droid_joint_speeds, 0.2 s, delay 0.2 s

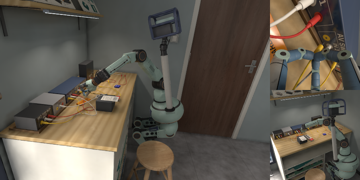R joints -45 28 77 -64 57 138, 604 333 45, 70 -23 -68, 26 -81 53, 1, tips 0 -10 133, 5 2 130, -7 6 134. Torso joints 18. Base. Camera 155 1435 569, 4 -92 -39, -99 -7 7

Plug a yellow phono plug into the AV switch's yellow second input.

[0.06, 0.12, -0.24, 0.17, 0.05, -0.17, 1.00, 0.000, 0.000, 0.000, 0.000, 0.000, 0.000, 0.000, 0.000, 0.000, 0.000, 0.000, 0.000, 0.00]
